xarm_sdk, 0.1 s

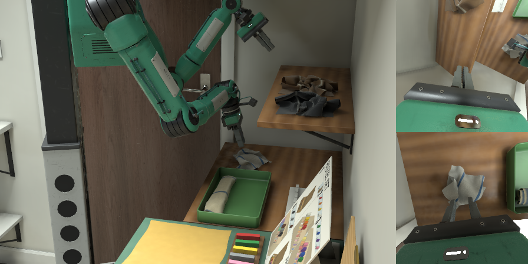R 519 86 884, 29 -9 -95, -31 -95 0, 30. L 626 123 1233, 63 -25 -74, -70 23 -68, 4. Base. Camera 113 -1744 1629, 12 93 -35, 99 -13 -1
right.set_servo_cartesian([518.6, 85.5, 884.0, 179.9, -17.6, -18.1])
right.set_gripper_position(235)
left.set_servo_cartesian([626.0, 122.8, 1233.3, -137.4, -1.6, -109.6])
left.set_gripper_position(31)
base.move(0.0, 0.0, 0.0)

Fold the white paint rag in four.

right.set_servo_cartesian([515.5, 68.3, 893.1, 179.6, -16.8, -11.1])
left.set_servo_cartesian([626.1, 122.6, 1233.3, -137.5, -1.5, -109.6])
left.set_gripper_position(54)
base.move(0.0, 0.1, 0.0)
